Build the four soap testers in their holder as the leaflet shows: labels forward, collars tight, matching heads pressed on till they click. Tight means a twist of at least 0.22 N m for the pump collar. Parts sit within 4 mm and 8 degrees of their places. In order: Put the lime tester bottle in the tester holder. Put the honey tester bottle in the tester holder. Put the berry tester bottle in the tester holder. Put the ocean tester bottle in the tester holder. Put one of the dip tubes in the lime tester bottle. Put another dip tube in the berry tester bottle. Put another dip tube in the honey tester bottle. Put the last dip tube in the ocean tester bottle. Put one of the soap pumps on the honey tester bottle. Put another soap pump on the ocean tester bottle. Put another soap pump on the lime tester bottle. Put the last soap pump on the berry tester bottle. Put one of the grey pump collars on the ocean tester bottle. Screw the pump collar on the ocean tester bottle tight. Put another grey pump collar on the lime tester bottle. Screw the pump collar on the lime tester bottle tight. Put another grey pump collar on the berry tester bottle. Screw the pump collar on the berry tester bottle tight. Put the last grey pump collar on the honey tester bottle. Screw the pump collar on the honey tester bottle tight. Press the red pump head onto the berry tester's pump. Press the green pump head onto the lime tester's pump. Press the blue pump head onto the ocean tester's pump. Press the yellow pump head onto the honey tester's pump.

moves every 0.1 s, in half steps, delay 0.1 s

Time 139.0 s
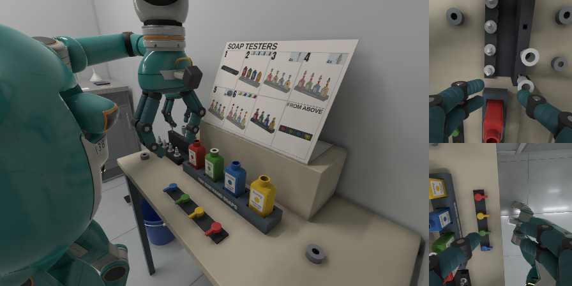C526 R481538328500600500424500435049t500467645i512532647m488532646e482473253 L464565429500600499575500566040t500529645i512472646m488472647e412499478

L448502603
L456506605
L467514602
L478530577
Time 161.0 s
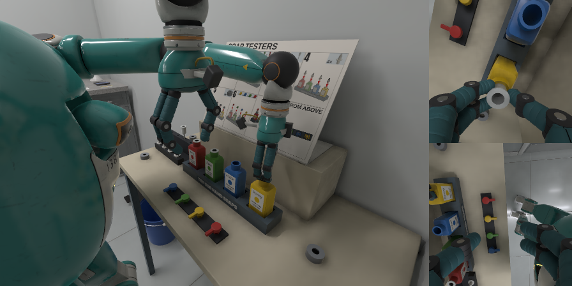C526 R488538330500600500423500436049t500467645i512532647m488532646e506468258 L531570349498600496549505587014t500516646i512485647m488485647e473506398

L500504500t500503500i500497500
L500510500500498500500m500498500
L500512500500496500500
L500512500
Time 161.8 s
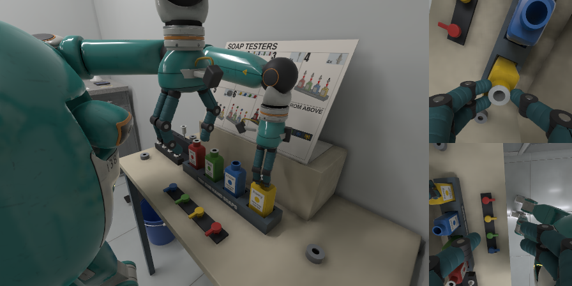C526 R488538330500600500423500436049t500467645i512532647m488532646e506468258 L531573349498600496548505588022t500520646i512481647m488481647e474508398

hold
L500500500500502500500t500505500i500495500m500495500
Lt500509500i500491500m500491500
hold
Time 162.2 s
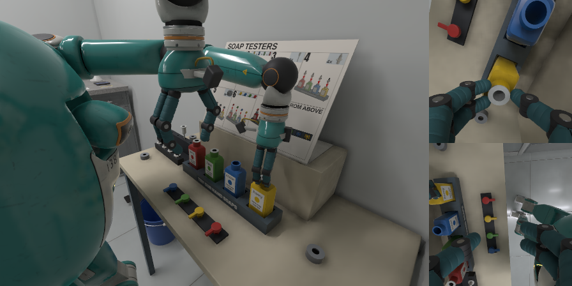C526 R488538330500600500423500436049t500467645i512532647m488532646e506468258 L531573349498600496549505587026t500522646i512479647m488479647e474508398

L500496500500502500500
L497480503504500498500
L491462511508498497500
L473456537
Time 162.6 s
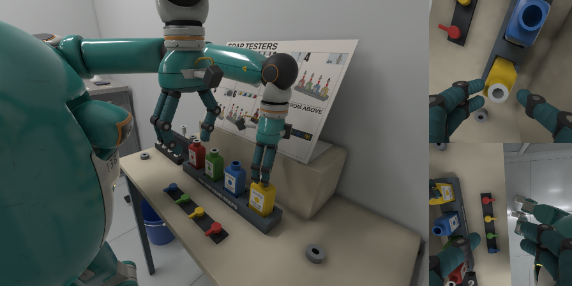C526 R488538330500600500423500436049t500467645i512532647m488532646e506468258 L530570350499600498549502587039t500529646i512473647m488472647e473506398

L454460568
L440468588
L433478595
L432484597
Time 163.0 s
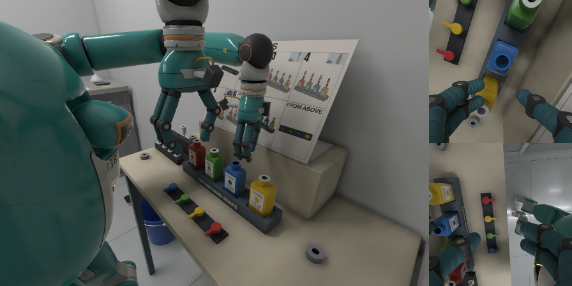C526 R488538330500600500423500436049t500467645i512532647m488532646e506468258 L520562365501600499549500587040t500529646i512472647m488472647e469500415

L432486597502500501500
L433486598
L433486598
L432488600
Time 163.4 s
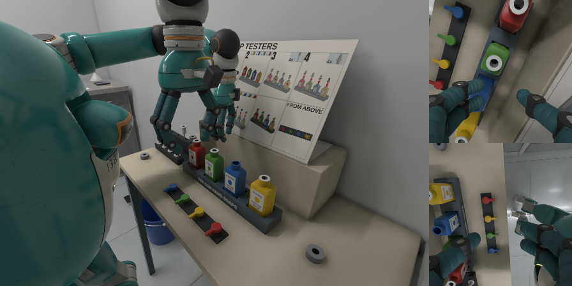C526 R488538329500600500423500436049t500467645i512532647m488532646e506468258 L505559386501600500549500587040t500529646i512472647m488472647e455496438

L432488597e411482571
L432486597
L433484595
L432486597
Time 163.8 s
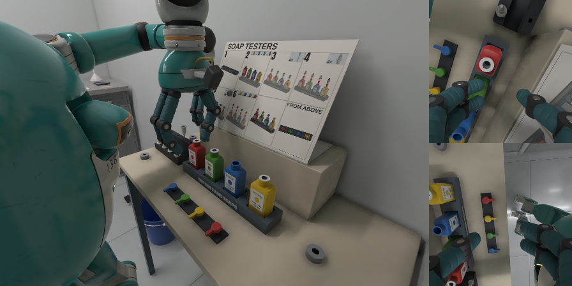C526 R488538329500600500423500436049t500467645i512532647m488532646e506469258 L490556408501600500548500587040t500529646i512472647m488472647e435493454

L432488597
L434496597
L434510594
L443538581
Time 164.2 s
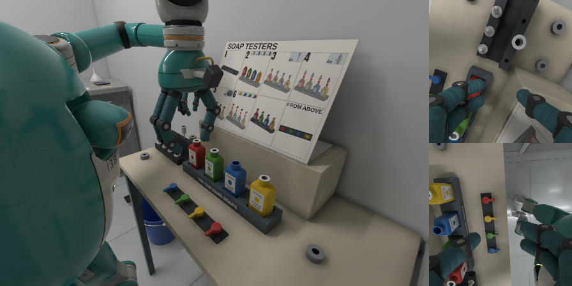C526 R488538330500600500423500436049t500467645i512532647m488532646e506468258 L475554430500600499548500587040t500529646i512472647m488472647e412491464

L456562563
L474578539e472514505
L490582518
L498568506
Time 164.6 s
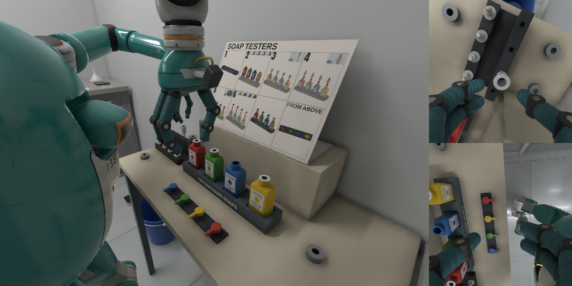C526 R488537330500600500423500436049t500467645i512532647m488532646e506468258 L467568441500600499549501587040t500529646i512472647m488472647e398493466

L499552502
L500526500
hold
hold
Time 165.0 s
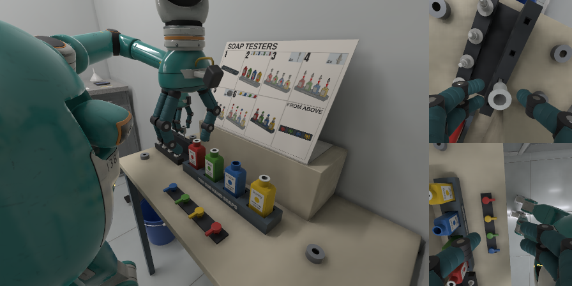C526 R488538330500600500423500436049t500467645i512532647m488532646e506468258 L466577442500600500549500587040t500529646i512472647m488472647e400497467

L500500500
Lt500495500i500505500m500505500
Lt500494500i500506500m500506500
Lt500494500
Lt500494500i500506500m500506500
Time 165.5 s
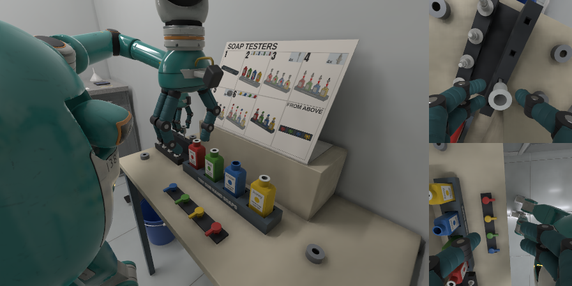C526 R488538330500600500423500436049t500467645i512532647m488532646e506468258 L466577442500600500549500587033t500526646i512475647m488475647e400498467

Lt500494500i500506500m500506500
Lt500494500i500506500m500506500
Lt500494500i500506500m500506500
Lt500494500i500506500m500506500
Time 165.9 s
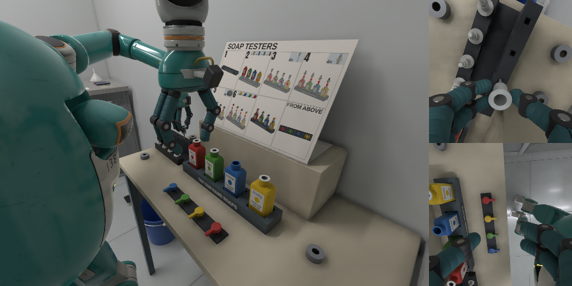C526 R488538330500600500423500436049t500467645i512532647m488532646e506468258 L466577442500600500549500587020t500519646i512482647m488482647e400497467

Lt500494500i500506500m500506500
Lt500499499i500506499m500506499
L500496500i500504499m500501499
L500476500t500494497m500504498
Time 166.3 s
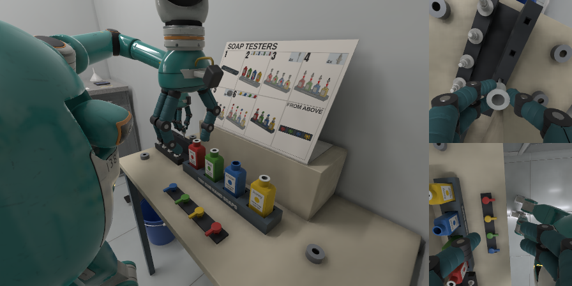C526 R488538330500600500423500436049t500467645i512532647m488532646e506468258 L466577442500600500549500587011t500515646i512487647m488486648e400497467

L500450500t500492498
L500426500t500493498
L504412495t500495499
L518414473
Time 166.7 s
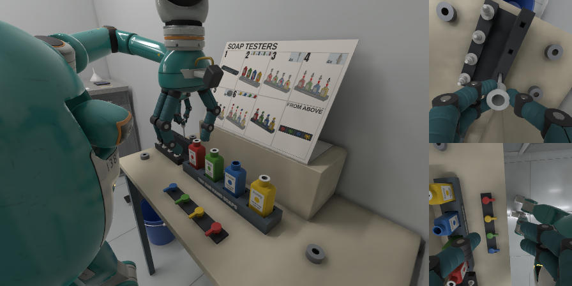C526 R488538330500600500423500436049t500467645i512532647m488532646e506468258 L467567442500600500549500587009t500514646i512488647m488487647e398494466

L535426448m500504499
L551442423t500494498i500504498e578482486
L563456406
L567464399m500505498
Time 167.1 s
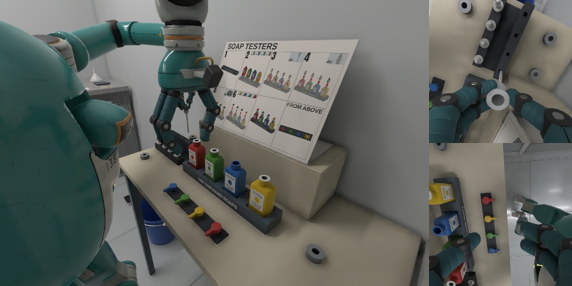C526 R488538330500600500423500436049t500467645i512532647m488532646e506468258 L474551431500600500548500587010t500514646i512488647m488486647e407489464

L566466396t500495498
L566470396
L566470396
L568470397e594480431
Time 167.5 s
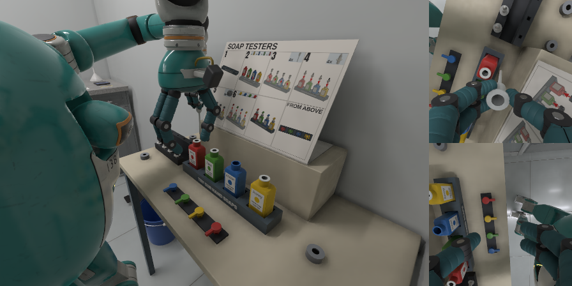C526 R488537330500600500423500436049t500467645i512532647m488532646e506468258 L488543408500600500548500587009t500513646i512488647m488487647e431488455

L567470399
L565472398
L565478398
L564498402
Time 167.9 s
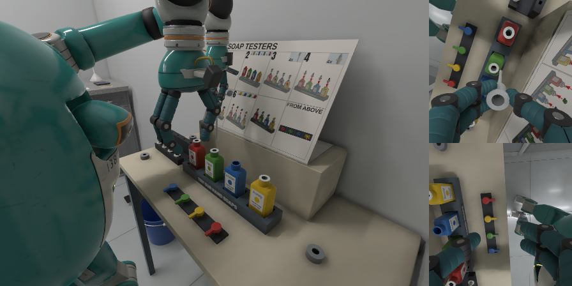C526 R488538330500600500423500436049t500467645i512532647m488532646e506468258 L503537386499600500548500587009t500513646i512488647m488487647e451484438

L556520414
L537536445
L517542475
L505530494
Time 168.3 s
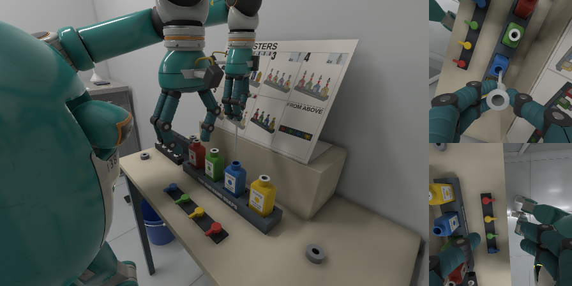C526 R488538329500600500423500436049t500467645i512532647m488532646e506468258 L515540367499600500548500587009t500513646i512488647m488487647e463485421

L500510500
hold
hold
L497504503494500500500
